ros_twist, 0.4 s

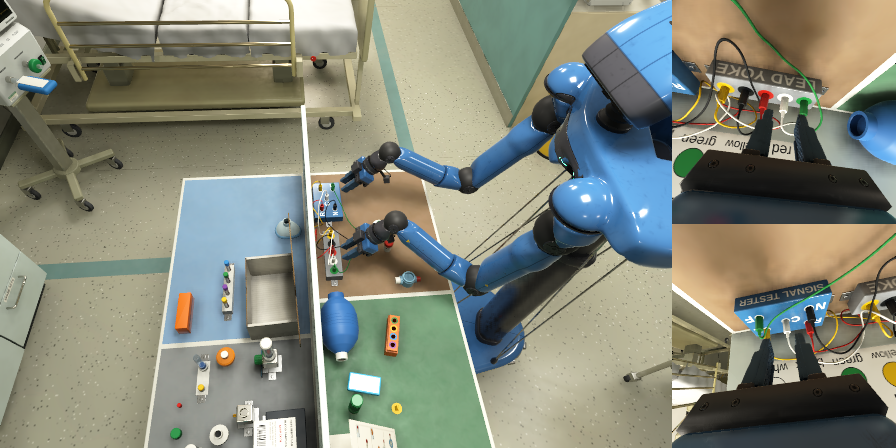R 664 -100 118, 61 20 -77, -32 95 -1, 32. L 592 171 100, 61 21 -77, -32 95 0, 32. Base. Camera 502 883 1338, 10 -55 -83, -97 -25 4

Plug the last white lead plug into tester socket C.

right_twist: {linear: {x: -0.181, y: -0.080, z: 0.085}, angular: {x: -0.07, y: 0.04, z: -0.13}}
right_gripper: {position: 0.032}
left_twist: {linear: {x: -0.104, y: -0.026, z: 0.101}, angular: {x: -0.10, y: 0.03, z: -0.22}}
left_gripper: {position: 0.032}
cmd_vel: {linear: {x: 0.000, y: 0.000}, angular: {z: 0.000}}
